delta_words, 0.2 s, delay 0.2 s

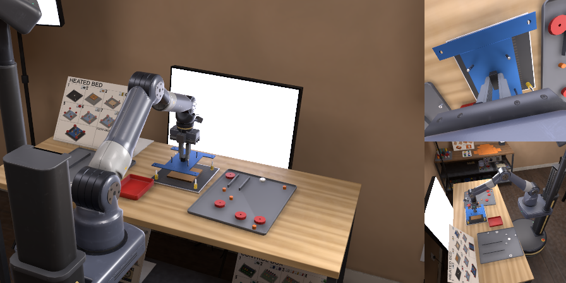R -81 888 1786, -1 100 0, 93 1 -38, 15. Base. Camera 976, 1 42 91, 100 -3 0

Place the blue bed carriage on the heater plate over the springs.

R right 3 down 7 tipaway 0 close 15 B500500500
